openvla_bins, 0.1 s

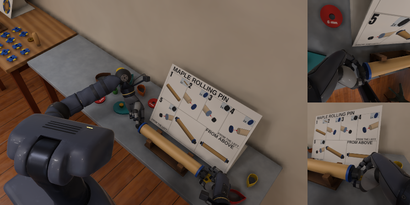R 200 280 992, -39 -3 92, 65 -72 25, 19, tips 15 22 124, 16 68 125, 6 44 72, -10 40 63, -21 40 57. L -63 96 1149, 11 94 -32, -34 -27 -90, 19, tips 16 -22 124, 16 -69 125, 6 -44 72, -10 -40 64, -22 -39 57. Base. Camera 1795, 0 -65 -76

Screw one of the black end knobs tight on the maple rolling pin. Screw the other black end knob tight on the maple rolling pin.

129 128 128 108 114 140 11 128 129 128 128 127 128 128 128 127 128 128 127 128 128 128 128 128 128 147 141 117 11 128 128 128 128 128 128 128 128 127 128 128 127 128 128 128 128 128 128
